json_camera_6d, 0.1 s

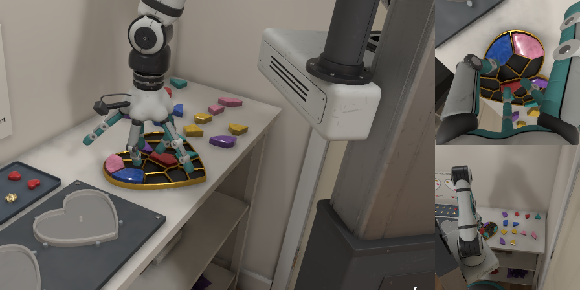R -153 13 924, -13 86 49, 27 -44 86, 54, tips 0 -35 147, 111 -36 131, 21 29 147, -21 28 147, -110 -36 131. Base. Camera 535, 12 -87 -48
{"arm": {"position": [-0.153, 0.013, 0.924], "rotation": [-0.954, -0.242, 0.178, 0.271, -0.441, 0.856], "gripper": 0.054, "thumb": [0.000, -0.035, 0.147], "index": [0.111, -0.036, 0.131], "middle": [0.021, 0.029, 0.147], "ring": [-0.021, 0.028, 0.147], "little": [-0.110, -0.036, 0.131]}, "base": [0.000, 0.000, 0.000]}

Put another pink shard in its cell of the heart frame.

{"arm": {"position": [-0.132, -0.010, 0.964], "rotation": [-0.990, -0.085, -0.111, -0.054, -0.494, 0.868], "gripper": 0.055, "thumb": [0.000, -0.035, 0.147], "index": [0.112, -0.037, 0.129], "middle": [0.021, 0.029, 0.147], "ring": [-0.021, 0.029, 0.147], "little": [-0.112, -0.036, 0.130]}, "base": [0.000, 0.000, 0.000]}
